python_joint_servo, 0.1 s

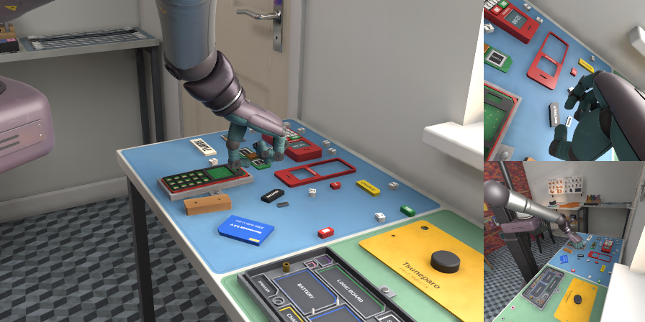R joints 80 73 60 123 44 -54 -79, 445 -203 57, -1 0 -100, 81 -58 -1, 12, tips 18 28 107, 18 66 108, 6 44 74, -10 41 66, -22 39 59. Torso joints 745. Base. Camera -260 -647 450, 76 51 -41, 56 -83 0
arm.servo_j([1.395, 1.275, 1.043, 2.143, 0.762, -0.943, -1.380])
arm.gripper.move(0.012)
arm.move_thumb(0.018, 0.028, 0.107)
arm.move_index(0.018, 0.066, 0.108)
arm.move_middle(0.006, 0.044, 0.074)
arm.move_ring(-0.010, 0.041, 0.066)
arm.move_little(-0.022, 0.039, 0.059)
torso.move(0.745)
base.move(0.000, 0.000, 0.000)

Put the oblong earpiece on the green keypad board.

arm.servo_j([1.456, 1.285, 1.005, 2.057, 0.752, -0.857, -1.431])
arm.move_index(0.018, 0.066, 0.107)
arm.move_little(-0.021, 0.039, 0.059)
torso.move(0.746)
